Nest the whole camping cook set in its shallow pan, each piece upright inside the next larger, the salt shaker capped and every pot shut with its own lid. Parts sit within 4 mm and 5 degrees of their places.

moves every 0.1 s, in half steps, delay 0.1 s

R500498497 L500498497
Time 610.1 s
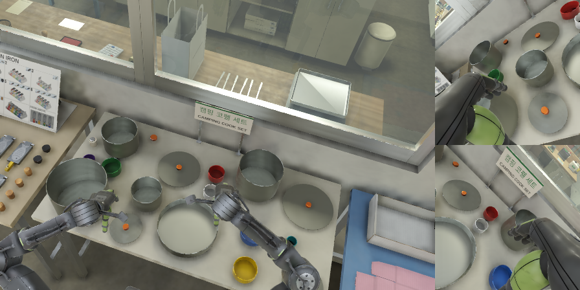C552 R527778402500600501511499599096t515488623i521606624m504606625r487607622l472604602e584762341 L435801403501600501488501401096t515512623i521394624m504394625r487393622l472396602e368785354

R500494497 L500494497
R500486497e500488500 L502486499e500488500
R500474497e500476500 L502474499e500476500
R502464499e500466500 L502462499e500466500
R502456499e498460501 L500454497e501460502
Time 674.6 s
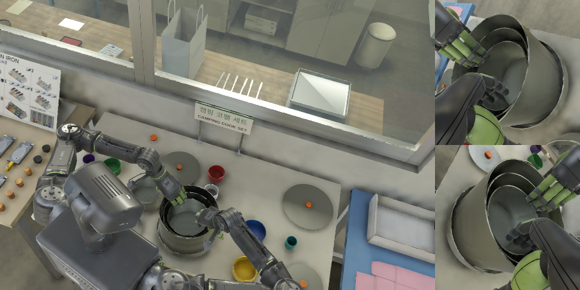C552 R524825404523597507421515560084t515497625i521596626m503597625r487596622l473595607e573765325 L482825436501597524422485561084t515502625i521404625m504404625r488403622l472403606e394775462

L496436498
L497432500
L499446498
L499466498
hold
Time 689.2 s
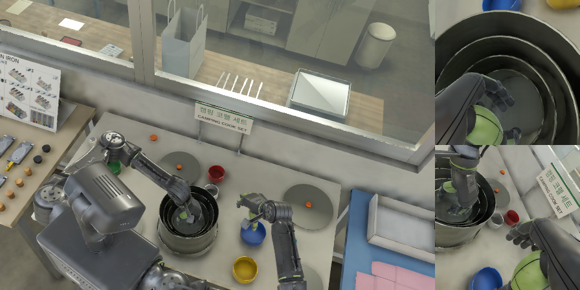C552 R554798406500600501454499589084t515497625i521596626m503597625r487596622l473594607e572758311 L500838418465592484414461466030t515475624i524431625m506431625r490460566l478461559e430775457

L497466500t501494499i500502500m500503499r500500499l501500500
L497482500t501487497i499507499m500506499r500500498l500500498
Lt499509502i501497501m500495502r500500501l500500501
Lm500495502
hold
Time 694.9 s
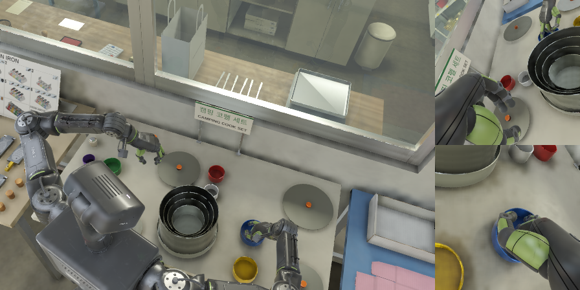C552 R573851403498596473463524590010t553588573i521580626m504647608r488581622l471602604e571773326 L465788452501600499402501479028t515474624i524432625m506432625r490460566l479461559e367757457

hold
hold
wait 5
Ri501493501r499493500
Ri502495501r497495502
Ri502495501r498495502
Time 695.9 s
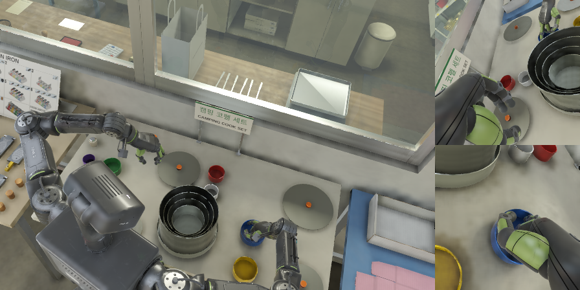C552 R573851404498596473463524590009t553588573i521577626m504647608r487577622l471602603e571773327 L465788452501600499402501479028t515474624i524432625m506432625r490460566l479461559e367757457

Ri501495501r499495501
Rr500493500
Ri499495501r501493500l501500500
Ri499495500r501493500
Ri499493500r501493499
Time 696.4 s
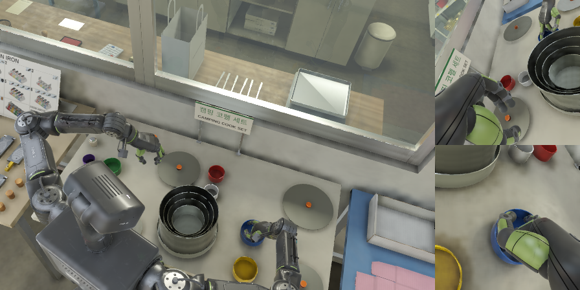C552 R573851404498596473463524590005t553588573i522570628m504647608r486569624l471601604e571773327 L465788452501600499402501479028t515474624i524432625m506432625r490460566l479461559e367757457

Ri499492499r501492499
Ri500492499m500502499r500493498l501499501
Rt500500501i500490498m500504497
Ri500490497m500507494l500499500
Ri499490497l500501500
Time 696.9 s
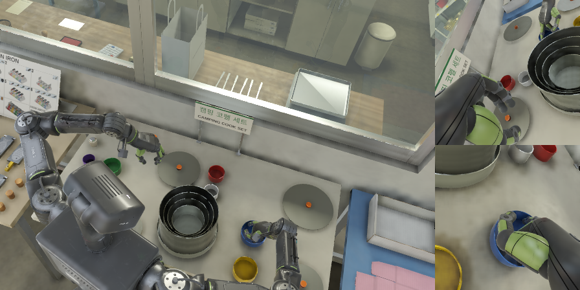C552 R573851404498596473463524590000t553588574i522562627m504643612r486563623l472601604e571773327 L465788452501600499402501479028t515474624i524432625m506432625r490460566l479461559e367757457

R499496498t499499501m500504496
R499484498i499493498m500503496
R499470498i500494499m499503497
R497452500t499499500i500495498m498506495r501497499l501500500
R494438499r501496499
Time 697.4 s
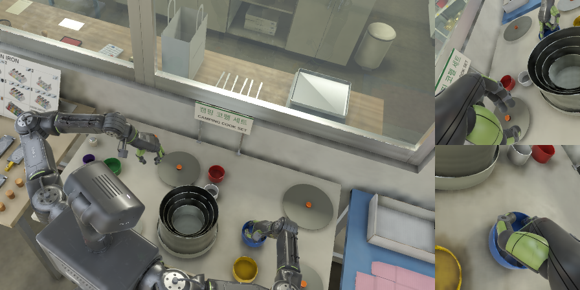C552 R573847403498596473463524590000t552587575i522559627m505640614r486561622l471602604e572771325 L465788452501600499402501479028t515474624i524432625m506432625r490460566l479461559e367757457

R487418500m498506495r500495499e504468489
R477404500t499500500i499494499m498506495r500496499e504462489
R466400501i499494499m499506495r500497499e503464488
R454404503t499500500i499494498m501506495e502466493
R441410503i500493498m502506495
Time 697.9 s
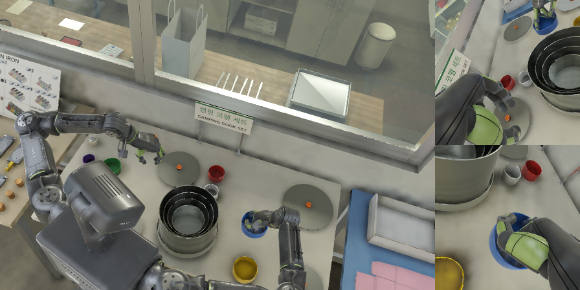C552 R567824404499596473463524590000t551587575i521558626m503640614r487559622l472601604e573762322 L465788452501600499402501479028t515474624i524432625m506432625r490460566l479461559e367757457

R431418503i500494498m503506495
R422430504t499500499m503506495
R415438505i499494498m501506495
R407450504m499506495
R400462504m497506495
